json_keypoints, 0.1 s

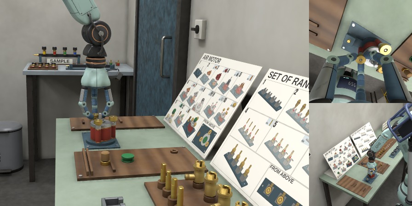R 350 64 74, 0 0 -100, -4 -100 0, 18, tips 0 -17 145, 17 7 145, -13 9 145. Base. Camera 225 -1052 364, 27 94 -22, 96 -26 4
{"arm": {"points": [349.9, 63.4, 194.0, 350.5, 83.0, 74.1, 348.9, 44.9, 73.9], "thumb": [0.0, -16.8, 145.0], "index": [17.4, 7.1, 145.4], "middle": [-12.9, 8.9, 145.1]}, "base": [0.0, 0.0, 0.000]}

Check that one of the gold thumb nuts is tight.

{"arm": {"points": [350.4, 62.7, 194.9, 351.1, 82.8, 75.0, 349.4, 43.7, 74.8], "thumb": [1.0, 8.2, 130.0], "index": [-19.4, -3.3, 119.9], "middle": [12.4, -14.7, 121.6]}, "base": [-0.1, 0.1, 0.000]}
